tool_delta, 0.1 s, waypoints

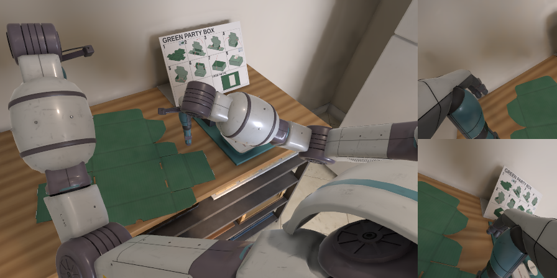R -15 673 723, 3 100 6, -12 -5 99, 105, tips 22 -5 153, 30 119 157, 6 122 154. L -377 515 636, -2 100 1, 60 2 -80, 106, tips 22 5 153, 30 -121 155, 6 -122 154. Base. Camera 1650, 7 71 70, 100 -9 0

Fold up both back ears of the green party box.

R504516511501500506479t500513500i500494498m500485500 L469493583500501503475t500487500i500513500m500515500 B500500500
